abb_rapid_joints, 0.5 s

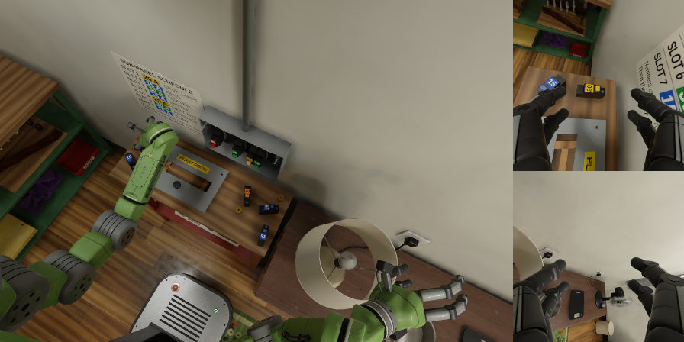R joints 41 8 60 101 43 -121 66, 481 -539 1369, 72 -61 -33, -4 -51 86, 90, tips 18 -53 146, 18 53 147, -18 53 147, -18 -53 147. L joints 2 14 33 65 0 -116 -145, 614 375 996, 18 64 -75, 96 3 26, 91, tips 18 53 147, 18 -53 147, -18 -53 147, -18 53 147. Torso joints 766. Base. Camera 296 -211 1972, 36 14 -92, 45 -89 4
T_ROB_R: MoveAbsJ [41.0,7.7,60.4,100.6,42.6,-121.3,66.0], vmax, fine, tool0;
T_ROB_R: g_MoveTo 90.5;
T_ROB_R: Set_thumb [18.4,-53.0,146.3];
T_ROB_R: Set_index [18.4,53.4,146.9];
T_ROB_R: Set_middle [-18.4,53.4,146.9];
T_ROB_R: Set_ring [-18.4,-53.4,146.9];
T_ROB_L: MoveAbsJ [2.1,14.2,33.0,64.5,-0.5,-116.4,-145.0], vmax, fine, tool0;
T_ROB_L: g_MoveTo 90.6;
T_ROB_L: Set_thumb [18.4,53.2,146.5];
T_ROB_L: Set_index [18.4,-53.4,146.8];
T_ROB_L: Set_middle [-18.4,-53.3,146.6];
T_ROB_L: Set_ring [-18.4,53.1,146.8];
Set_torso [765.6];
Set_base [0.0,0.0,0.0];

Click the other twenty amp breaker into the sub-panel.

T_ROB_R: MoveAbsJ [41.2,7.6,60.5,100.7,42.8,-121.3,66.1], vmax, fine, tool0;
T_ROB_R: g_MoveTo 91.0;
T_ROB_R: Set_thumb [18.4,-53.1,146.3];
T_ROB_R: Set_index [18.4,54.0,146.1];
T_ROB_R: Set_middle [-18.4,54.0,146.1];
T_ROB_R: Set_ring [-18.4,-53.9,146.1];
T_ROB_L: MoveAbsJ [10.2,30.8,24.3,45.6,3.9,-114.4,-155.4], vmax, fine, tool0;
T_ROB_L: g_MoveTo 91.1;
T_ROB_L: Set_thumb [18.4,53.3,146.5];
T_ROB_L: Set_index [18.4,-53.9,146.5];
T_ROB_L: Set_middle [-18.4,-53.0,147.2];
T_ROB_L: Set_ring [-18.4,52.8,146.8];
Set_base [-0.1,0.1,0.0];
